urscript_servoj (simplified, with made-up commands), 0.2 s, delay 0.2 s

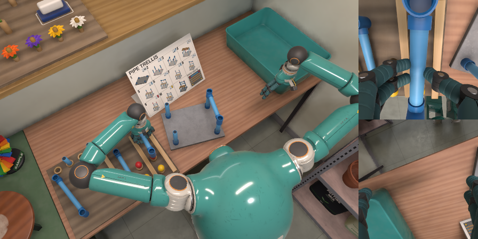R joints 91 96 -54 116 112 -101 -45, 375 -342 1098, 0 0 -100, 0 100 0, 126, tips 0 -75 146, 12 74 147, -12 74 147. L joints 84 92 -64 125 -79 87 -22, 372 310 989, -1 2 -100, 25 -97 -2, 15, tips 0 15 143, 12 -17 145, -12 -17 146. Torso joints 464. Base. Camera -172 262 2093, 47 -11 -88, -27 -96 -3
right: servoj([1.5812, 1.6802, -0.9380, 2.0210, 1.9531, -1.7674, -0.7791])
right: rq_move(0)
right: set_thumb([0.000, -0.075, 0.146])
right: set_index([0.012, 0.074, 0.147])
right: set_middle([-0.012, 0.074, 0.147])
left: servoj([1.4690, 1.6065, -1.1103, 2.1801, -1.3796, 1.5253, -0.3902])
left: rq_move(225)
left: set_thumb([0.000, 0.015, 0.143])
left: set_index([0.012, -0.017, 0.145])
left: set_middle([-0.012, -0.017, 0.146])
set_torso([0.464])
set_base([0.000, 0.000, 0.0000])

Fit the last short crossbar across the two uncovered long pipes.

right: servoj([1.5815, 1.6822, -0.9371, 2.0208, 1.9543, -1.7669, -0.7805])
left: servoj([1.6071, 1.2730, -1.0892, 2.0077, -1.3875, 1.6661, -0.3394])
left: rq_move(255)
left: set_thumb([0.000, -0.010, 0.130])
left: set_index([0.012, 0.004, 0.137])
left: set_middle([-0.012, 0.005, 0.137])
set_base([0.000, 0.000, -0.0001])
